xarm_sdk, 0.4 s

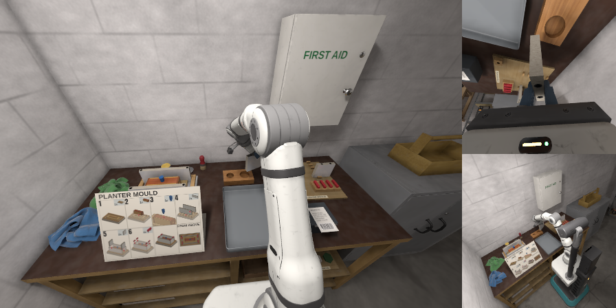R 663 -46 216, 22 -51 -83, 92 40 0, 19. Base. Head -5 36. Camera 11 143 704, 81 -7 -59, -9 -100 0
arm.set_servo_cartesian([662.5, -46.1, 216.4, -179.8, 34.1, 113.7])
arm.set_gripper_position(143)
base.move(0.0, 0.0, 0.0)
head.move(-4.9, 35.9)

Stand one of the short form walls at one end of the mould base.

arm.set_servo_cartesian([655.9, 58.7, 243.7, -180.0, 34.0, 125.0])
arm.set_gripper_position(0)
